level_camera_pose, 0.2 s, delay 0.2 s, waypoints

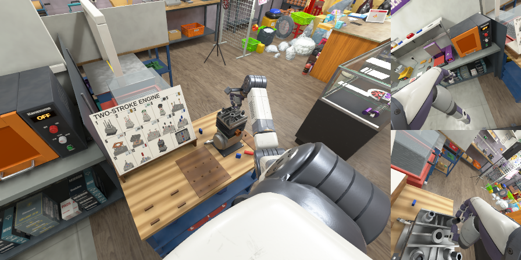R 197 575 699, 1 100 -1, -22 1 98, 10, tips 17 29 107, 18 65 108, 6 43 74, -10 41 65, -22 40 59. L -575 302 -156, 12 98 12, 70 0 -71, 96, tips 15 12 123, 21 -106 124, 4 -106 125, -13 -107 122, -28 -104 102. Base. Head -44 47. Camera 817, 0 73 68, 100 0 0
R549644425501600499478501598010t500500500i500500500m500500500r500500500l500500500 L356576211512598512570500429096t500500500i500500500m500500500r500500500l500500500 B500500500 E500500

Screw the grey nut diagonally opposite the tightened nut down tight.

R549644425499600500411500546010t500499500r500500501l500500499 L356576211512599512570500428096 E502500
